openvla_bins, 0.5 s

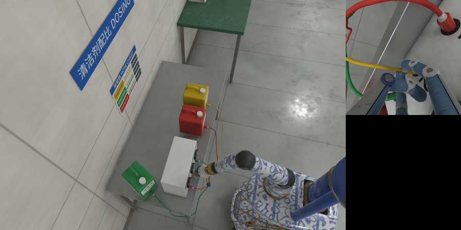R 168 415 1740, -41 36 84, -87 -43 -25, 16, tips 0 28 102, 9 -1 145, -10 0 145. Base. Camera 2559, -8 -52 -85

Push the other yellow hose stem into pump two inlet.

130 129 128 128 128 128 34 128 128 128 145 133 134 111 134 134 128 128 128
